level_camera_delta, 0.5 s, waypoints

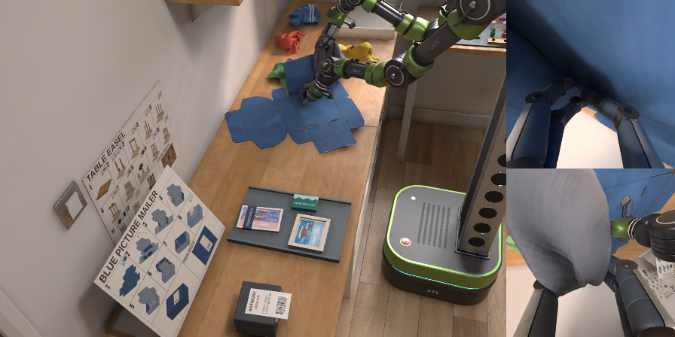R 192 1008 1739, -50 79 -35, 23 -27 -94, 0, tips 0 -12 146, 12 0 145, -12 2 147. L 94 1204 1650, -42 70 58, -34 48 -81, 0, tips 0 -5 139, 12 -29 151, -12 -2 145. Base. Camera 1221, -7 70 72, 100 10 0

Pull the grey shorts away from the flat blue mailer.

R498525506501497503500t500524487i500487492m500481489 L505523490491500500500t500508504i500528494m500500501 B500500500
